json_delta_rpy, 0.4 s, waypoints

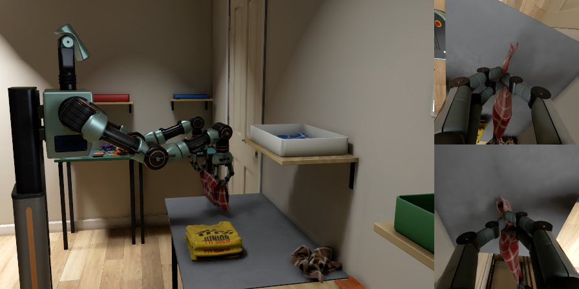R 670 -129 942, 8 11 -99, -99 11 -7, 0, tips 0 -8 145, 12 4 146, -12 4 147. L 667 135 941, 8 -10 -99, 99 12 7, 0, tips 0 1 144, 12 -14 143, -12 -7 148. Base. Camera 7 -1640 1413, 38 91 -18, 92 -39 1

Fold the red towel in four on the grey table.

{"right": {"position": {"x": -34.8, "y": 0.5, "z": -3.7}, "rotation": {"roll": 0.2, "pitch": -0.8, "yaw": 0.0}, "thumb": {"thumb_x": 0.0, "thumb_y": 24.1, "thumb_z": -14.1}, "index": {"index_x": 0.0, "index_y": -17.6, "index_z": -9.3}, "middle": {"middle_x": 0.0, "middle_y": -21.4, "middle_z": -11.6}}, "left": {"position": {"x": -45.4, "y": 3.4, "z": -2.0}, "rotation": {"roll": -0.2, "pitch": -1.1, "yaw": 2.3}, "thumb": {"thumb_x": 0.0, "thumb_y": -21.6, "thumb_z": -13.5}, "index": {"index_x": 0.0, "index_y": 8.0, "index_z": -3.0}, "middle": {"middle_x": 0.0, "middle_y": 23.9, "middle_z": -12.5}}}
